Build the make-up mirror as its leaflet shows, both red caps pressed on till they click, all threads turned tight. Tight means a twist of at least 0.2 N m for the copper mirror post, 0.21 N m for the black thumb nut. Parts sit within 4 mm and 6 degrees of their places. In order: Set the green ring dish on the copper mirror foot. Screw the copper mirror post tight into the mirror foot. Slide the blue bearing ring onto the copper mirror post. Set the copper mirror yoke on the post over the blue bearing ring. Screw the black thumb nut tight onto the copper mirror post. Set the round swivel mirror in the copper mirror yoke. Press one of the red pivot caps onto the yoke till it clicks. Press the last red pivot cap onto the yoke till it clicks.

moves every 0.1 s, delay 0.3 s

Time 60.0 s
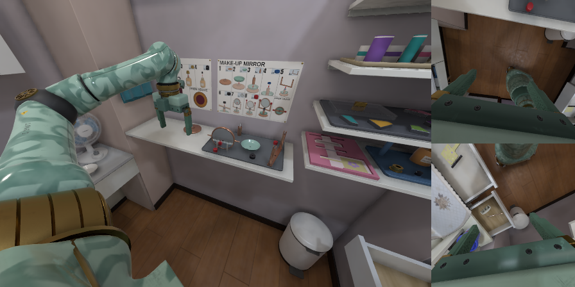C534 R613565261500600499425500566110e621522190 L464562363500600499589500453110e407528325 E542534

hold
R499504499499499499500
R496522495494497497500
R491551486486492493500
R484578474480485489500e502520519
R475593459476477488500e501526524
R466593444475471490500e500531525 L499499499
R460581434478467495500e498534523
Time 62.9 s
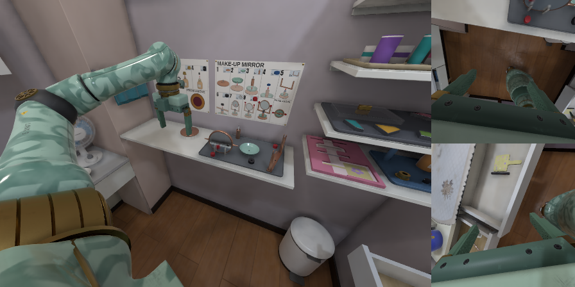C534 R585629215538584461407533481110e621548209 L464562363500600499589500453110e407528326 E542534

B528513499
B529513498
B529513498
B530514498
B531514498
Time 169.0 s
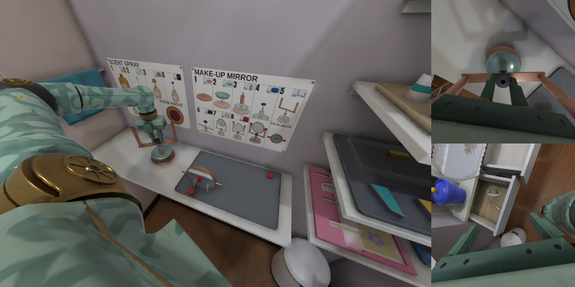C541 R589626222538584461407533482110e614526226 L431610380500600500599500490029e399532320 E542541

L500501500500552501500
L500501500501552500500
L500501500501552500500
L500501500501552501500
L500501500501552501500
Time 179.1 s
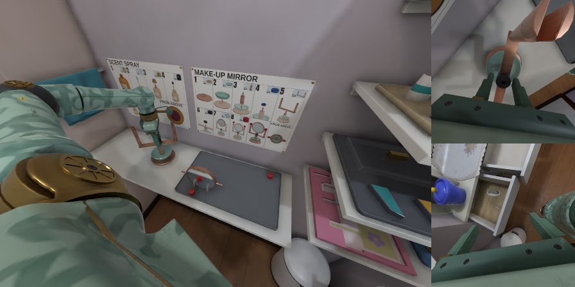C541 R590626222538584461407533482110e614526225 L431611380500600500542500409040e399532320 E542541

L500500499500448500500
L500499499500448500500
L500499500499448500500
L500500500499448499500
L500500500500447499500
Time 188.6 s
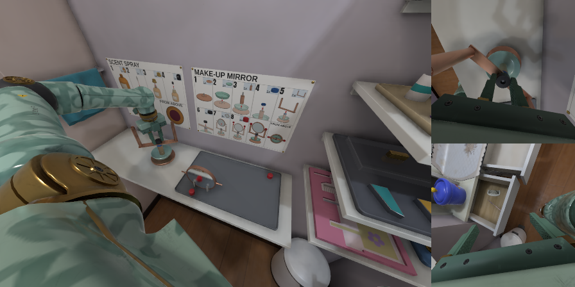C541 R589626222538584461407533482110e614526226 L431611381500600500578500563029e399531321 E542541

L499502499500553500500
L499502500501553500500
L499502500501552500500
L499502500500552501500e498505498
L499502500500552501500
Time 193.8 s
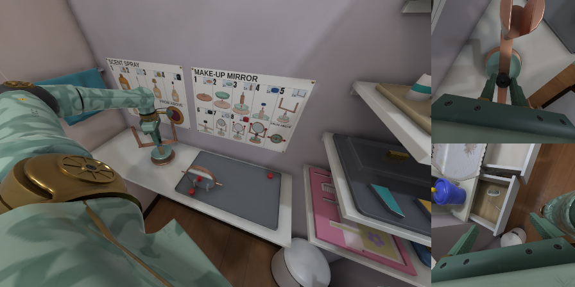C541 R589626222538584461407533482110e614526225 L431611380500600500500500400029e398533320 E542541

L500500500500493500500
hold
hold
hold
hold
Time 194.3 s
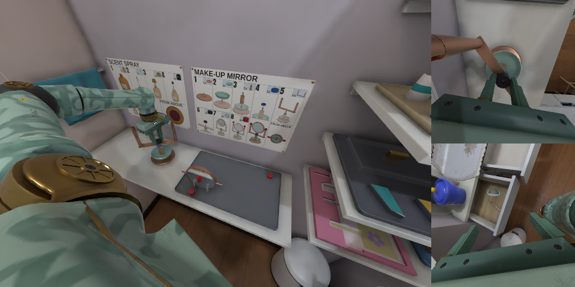C541 R589626222538584461407533482110e614526225 L431611380499600500456500410029e398533320 E542541

L500500500500500500490
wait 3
L500500500500501500500
L500501500500507499500
L500501500500515499500
L500502500501519499500
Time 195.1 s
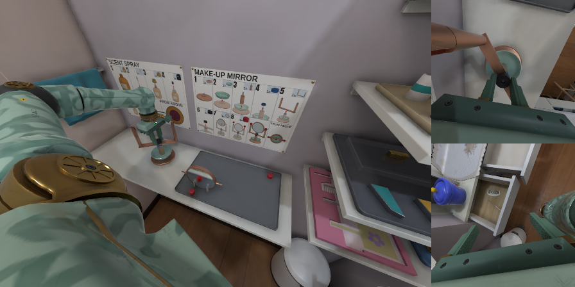C541 R589626222538584461407533482110e614526225 L431611381499600500458500409028e399533320 E542541

L500502500501519499500
L500502500500515500500
L500502500500511500500
L500502500500509500500
L500502500500509500500
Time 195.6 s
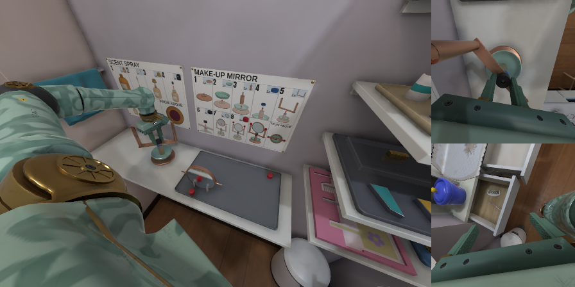C541 R589626222538584461407533482110e614526226 L430611381500600500439500421028e398533320 E542541

L500502500500509500500
L500502500500508500500
L500502500500506500500
hold
hold
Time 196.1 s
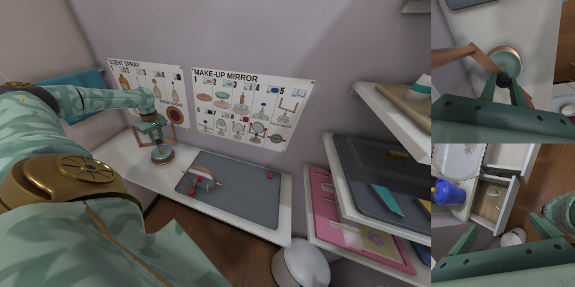C541 R589626222538584461407533482110e614526226 L431611381500600500428500430028e398533320 E542541

hold
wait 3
L500501500
L500500500500502500512
hold
L500498500
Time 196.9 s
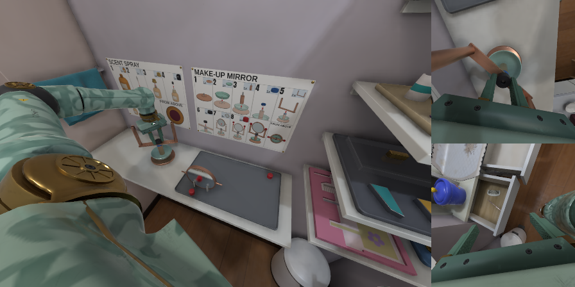C541 R589626222538584461407533482110e614526226 L430611381500600500426500433028e398533320 E542541

L500492499
L501484498
L504478496500499500500
L509475491500497500500
L521481481500495500500
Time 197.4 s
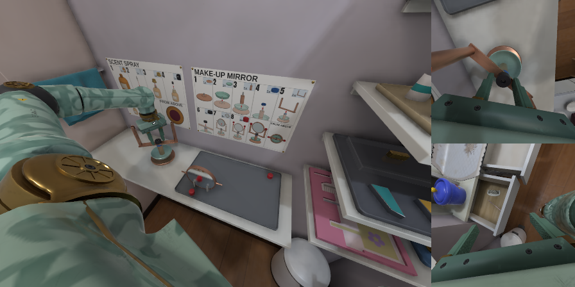C541 R589626221538584461407533482110e614526225 L431609380500600500425500434040e398532319 E542541

L531489473500493500500
L537495467500491499500
L540496465500490499496
L541496464499490500500e502506504
L542496463499490500500e504513508
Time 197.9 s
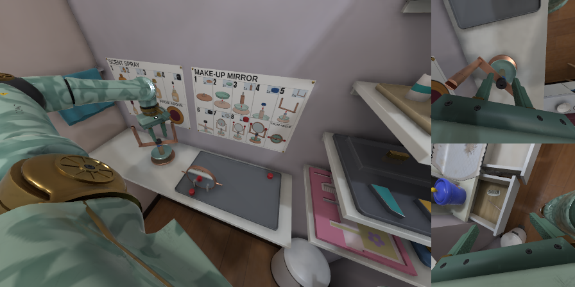C541 R589626222538584461407533482110e614526225 L439600373500600500429500429040e397528317 E542541

L542496463499490499500
L542496464499490499500
L542496463499490499500
L541496464499490500500
L537497468499491500500
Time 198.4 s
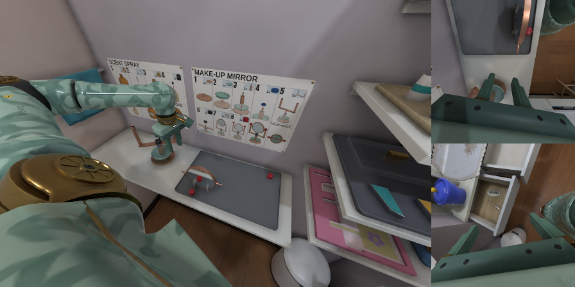C541 R590626222538584461407533482110e614526225 L461598354500600501444501417036e398531320 E542541

L531498473500492499500
L521503481500495499500
L511508490499497500500
L504508496
L501506499
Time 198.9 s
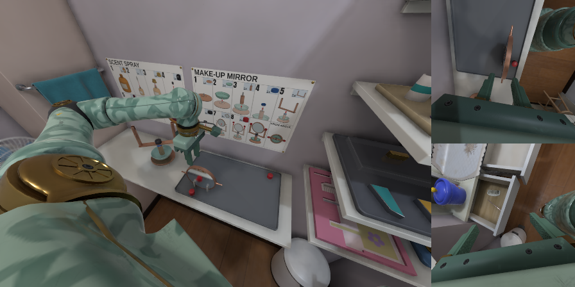C541 R589626222538584461407533482110e614526225 L481596336500600501459501409036e410548330 E542541

hold
hold
hold
hold
L501504500
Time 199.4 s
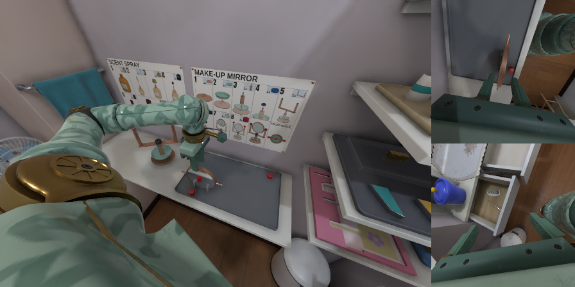C541 R590626222538584461407533482110e614526226 L485599334500600500461500408036e413552331 E542541

L502510500500499500500
L502517500
L501521501501499500500
L500517500
L500511500
L500506500
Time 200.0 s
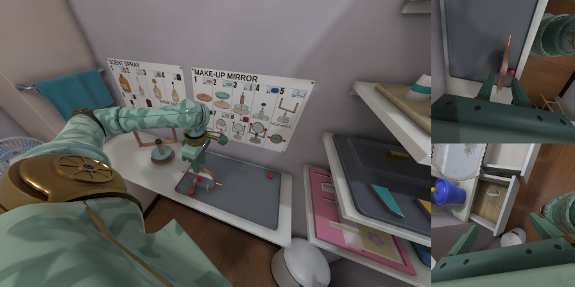C541 R589626222538584461407533482110e614526225 L485604334500600500462500407036e413554331 E542541

L500503499
L500501499
hold
hold
L500500500500500500470
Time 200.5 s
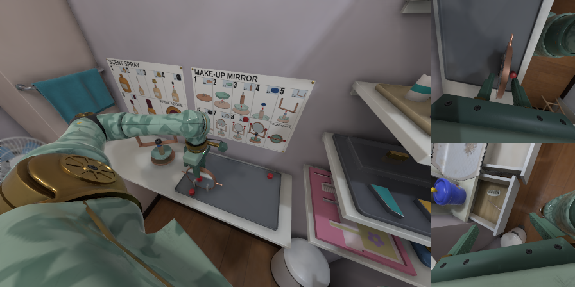C541 R590626222538584461407533482110e614526225 L485610334500600501463501407036e413556331 E542541

hold
hold
hold
hold
hold
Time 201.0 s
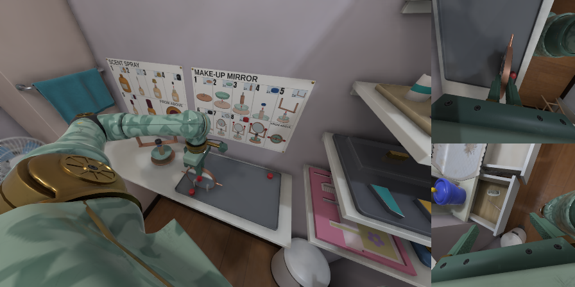C541 R590626222538584461407533482110e614526225 L485610334500600501463501407012e413557331 E542541

L499493500
L499484500
L498472500500499500500
L495464502500498500500
L486465509500496500500
L475470516499492500500
L466473521500489500500
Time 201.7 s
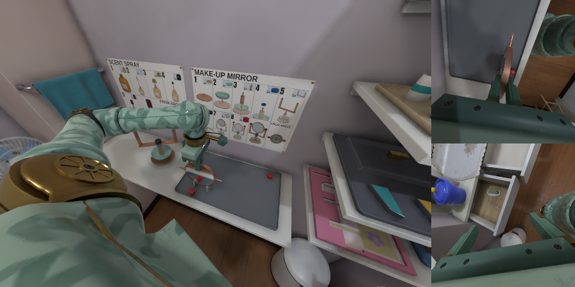C541 R590626222538584461407533482110e614526225 L485601334500600501464501407012e413554331 E542541

L461474524500488501500
L460475525500488501500
L460475525500487500500
L460475525500487500500
L460475525501487501500
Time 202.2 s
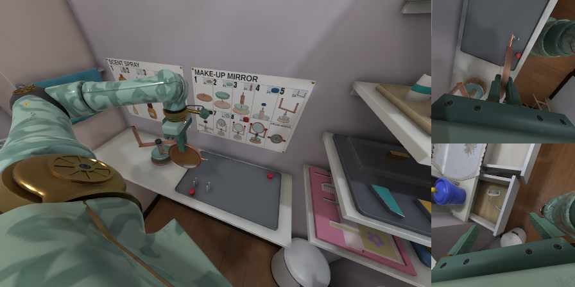C541 R590626222538584461407533482110e614526225 L469586345500600500480500402012e402536324 E542541

L460476525501487501500e492484483
L460476525500487501500e494489487
L461476527500488501500e498491493
L463478530500489501500e501496500
L470485537500492501500
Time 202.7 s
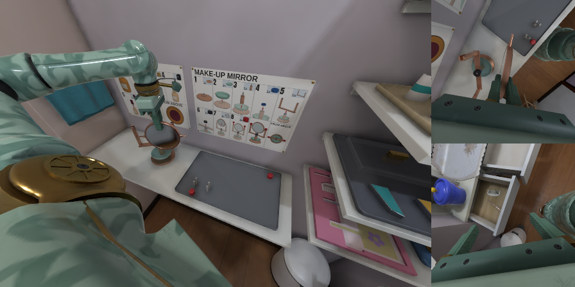C541 R589626221538584461407533482110e614526225 L445571360500600499507499400012e393520310 E542541

L479493542500495500500
L488504539
L493513531
L497516518501500501500
L499514507
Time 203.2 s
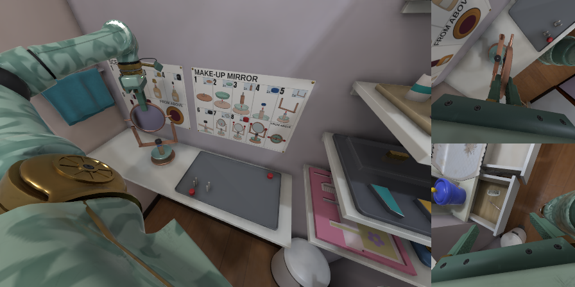C541 R590626222538584461407533482110e614526225 L431565377500600499520499402012e396522315 E542541

L500509501
L501505500
L501502499
hold
hold
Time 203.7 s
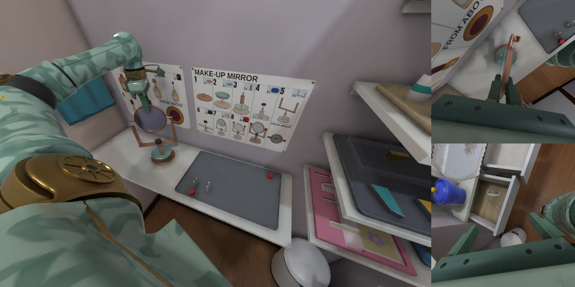C541 R590626222538584461407533482110e614526225 L430572384499600499520500402012e399530321 E542541

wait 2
L500500499
L501501497500500499500
L501501495
L501501494500500499500
L501502494499501499500
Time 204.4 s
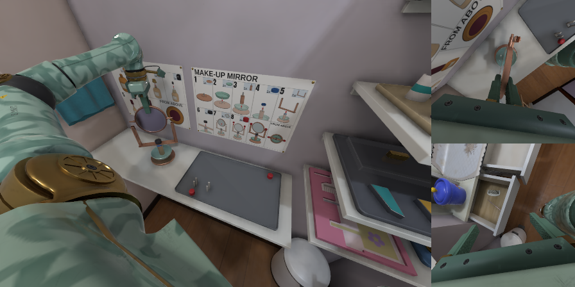C541 R589626222538584461407533482110e614526225 L430572384499600499520500402012e399529320 E542541

L501502495499501499500
L501502496
L501502496500500499500
L501504497
L500504499
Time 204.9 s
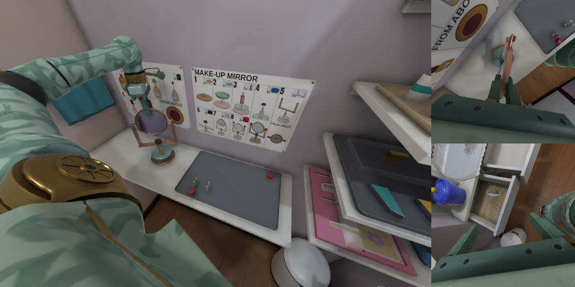C541 R590626222538584461407533482110e614526225 L431574382501600498519498402012e398527318 E542541

L500504500
L500504500
L500505499
L499505499
L499504499
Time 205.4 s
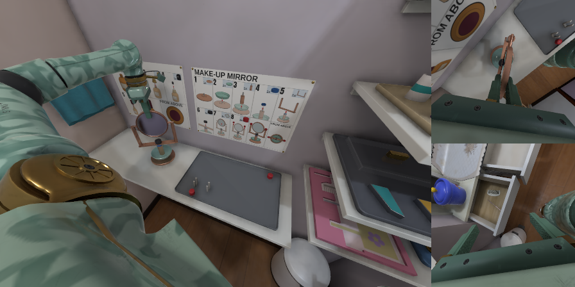C541 R590626222538584461407533482110e614526225 L431576381502600498519498402012e397526317 E542541

L500504500
L500504500
L500504499
L500498500
L500498500
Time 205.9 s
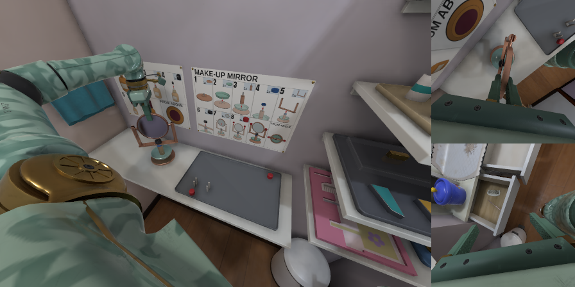C541 R590626222538584461407533482110e614526225 L431579381502600498519498402012e397527317 E542541

hold
hold
hold
hold
hold
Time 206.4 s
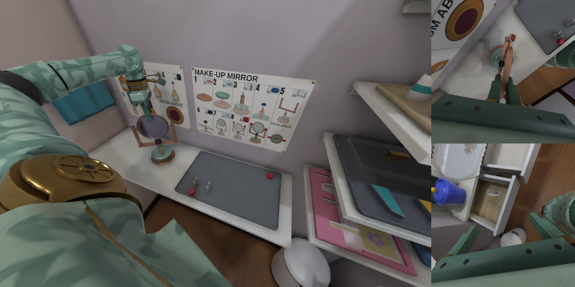C541 R590626222538584461407533482110e614526225 L431579381502600498519498402012e397526317 E542541

L501500500
L501501500
L501503499500500500500
L501504499
L500499500500500499500
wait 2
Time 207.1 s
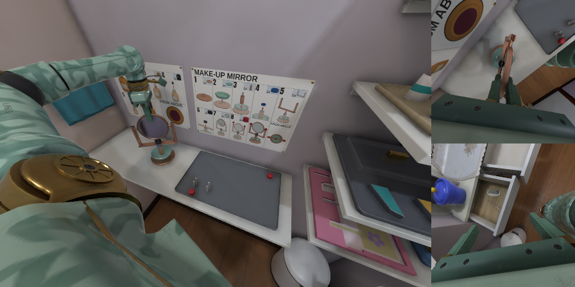C541 R589626222538584461407533482110e614526226 L431580381500600499519498402012e397527317 E542541

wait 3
L500500501
hold
L500501501
L500501501500500499526
hold
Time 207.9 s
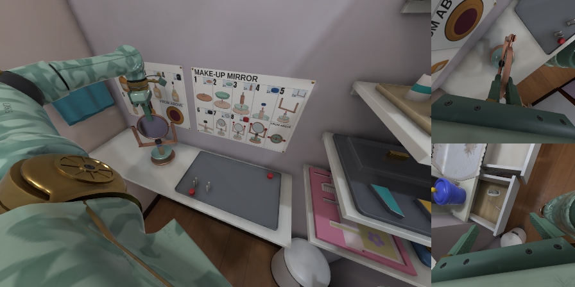C541 R589626222538584461407533482110e614526225 L431580381501600498519498402012e397527318 E542541

hold
hold
L501498499
L500492499
L500484500
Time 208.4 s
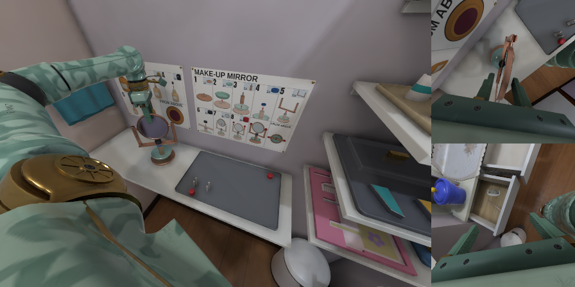C541 R590626221538584461407533482110e614526225 L431580381501600498519497402038e397527318 E542541

L501473499
L502467496500499500500
L507474490500495500500
L513488483500491501504
L520504475500488501500
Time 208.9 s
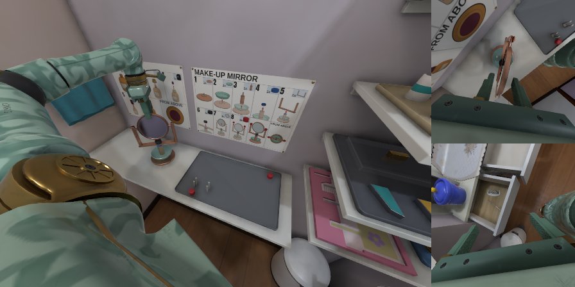C541 R590626222538584461407533482110e614526225 L431573381502600498519498402038e398526318 E542541

L525516469500485500500
L528522466500482499500e494491488
L529525465500481499500e496494492
L530526464500481499500e499495496
L530525464499482500500e501496500
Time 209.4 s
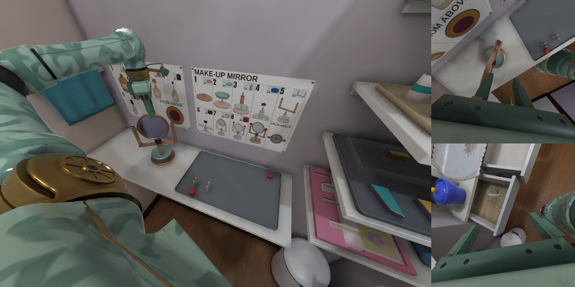C541 R589626222538584461407533482110e614526225 L441571369501600499540499408042e395519312 E542541

L530525463499482500500e502501504
L530525464500481499500
L530526464500481499500
L529526464499482499500
L530526464499482499500
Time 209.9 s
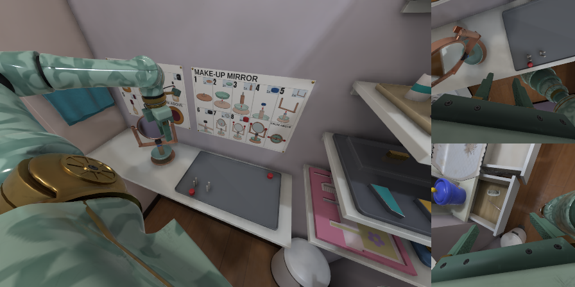C541 R589626222538584461407533482110e614526225 L455583352500600500567500425042e396517312 E542541

L528529466500482500500
L523537472500485500500
L517544480499489499500
L510545489499494499500
L504543495500498500500
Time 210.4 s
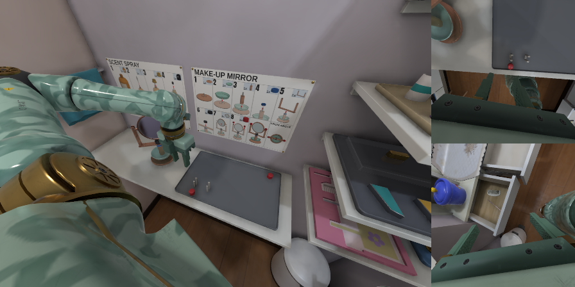C541 R589626222538584461407533482110e614526226 L471598333500600500588500452042e401529322 E542541

L501532498
L500520499
L499511500
L499506500
hold
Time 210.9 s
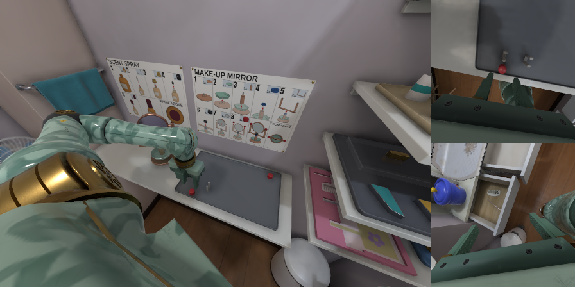C541 R589626222538584461407533482110e614526225 L476620327500600499592500462042e405553325 E542541

hold
hold
hold
L500504500500499500500
L499511501
L499518501
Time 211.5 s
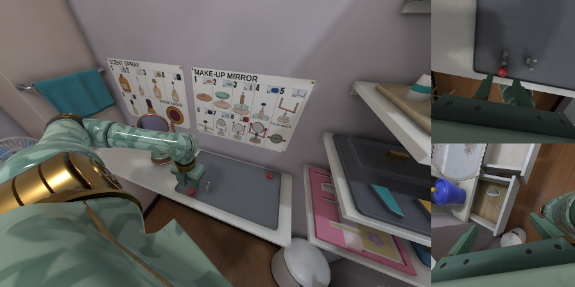C541 R589626222538584461407533482110e614526225 L476624327500600500592500462042e405554325 E542541

L499522500
L500518499501500500500
L500511500
L500506500
L500504500
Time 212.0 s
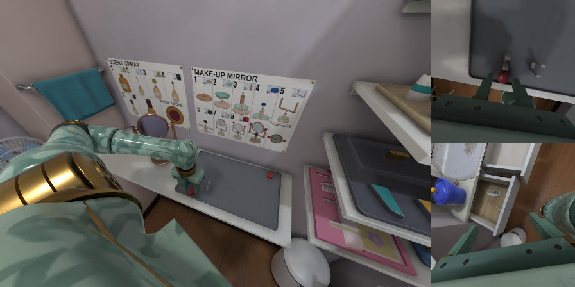C541 R589626222538584461407533482110e614526225 L476632327500600500593500462042e405559324 E542541

hold
hold
L500499499500500500473
hold
hold
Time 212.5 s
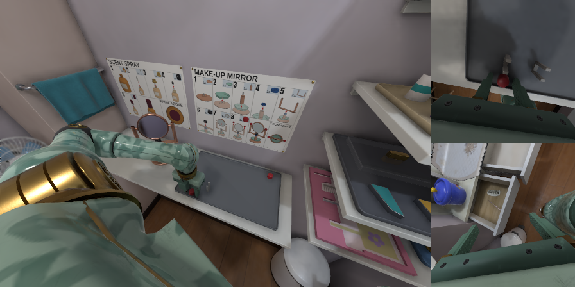C541 R589626222538584461407533482110e614526225 L476635327500600500593500462042e406561323 E542541

hold
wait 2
L499493500
L497485501500501500500
L490477506500505500500
L482471510500509500500
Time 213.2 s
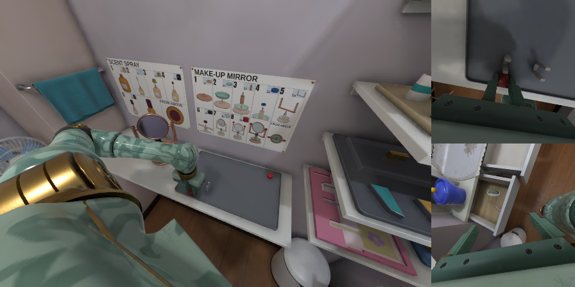C541 R589626222538584461407533482110e614526225 L476633327500600500593500462023e406560323 E542541

L473468515499512500500
L466467519499515500500e495414491
L463467521500517500500e497421481
L463467521500517500500e497437474
L462467521500517501500e496452471
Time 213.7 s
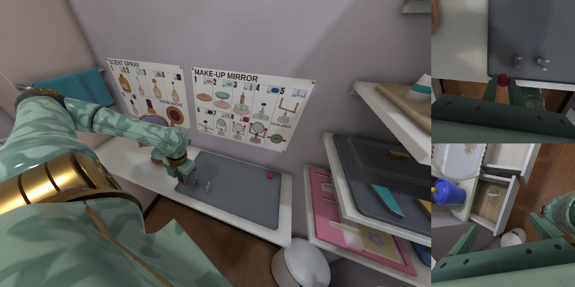C541 R590626222538584461407533482110e614526225 L466620332500600500586500449023e402538324 E542541

L462467521500517501500e493465470
L463468521500518501500e492476471
L462468521500518501500e491485473
L462468521500517501500
L462468521500517501500
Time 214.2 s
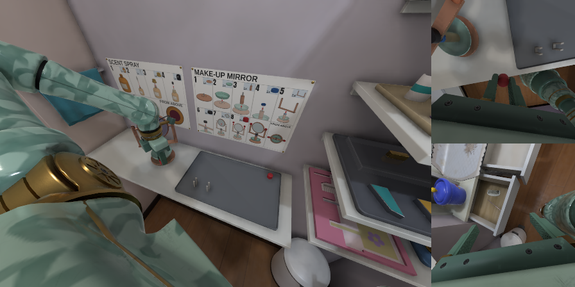C541 R590626222538584461407533482110e614526225 L446602344501600500566500425023e400506310 E542541

L463468520500517501500
L463469520500517501500
L464470522500517501500
L467472525500515501500
L473480534500511501500
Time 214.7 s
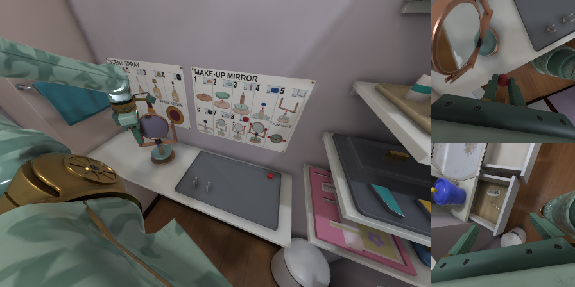C541 R590626222538584461407533482110e614526225 L426585355501600500539500408023e395501298 E542541

L480490541500506501500
L488503538
L493512530
L497516518
L499515508501500500500
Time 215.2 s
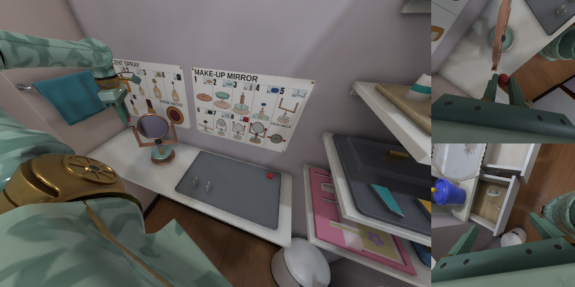C541 R590626222538584461407533482110e614526225 L411574372500600499520499402023e394506302 E542541

L500511502
L500506500
hold
hold
L501500500
